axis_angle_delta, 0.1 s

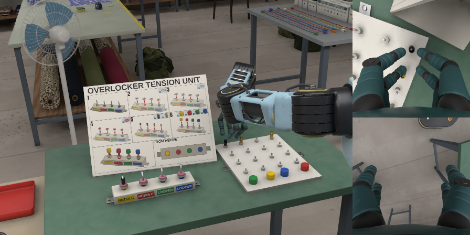R 361 -308 279, 0 0 -100, 0 100 0, 112, tips 19 -66 131, 19 66 131, -19 66 131, -19 -66 131. L 564 376 60, -15 21 -97, 82 57 0, 18, tips 19 17 131, 19 -17 131, -19 -17 131, -19 17 131. Base. Camera -801 492 770, 90 5 -42, 3 -100 -5

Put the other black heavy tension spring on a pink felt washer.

right position: 0.0 0.0 0.0
left position: 0.0 0.0 -0.5; thumb: 0.0 0.1 0.0; index: 0.0 0.0 0.0; middle: 0.0 0.0 0.0; ring: 0.0 -0.1 0.0
base: 0.0 0.0 0.0
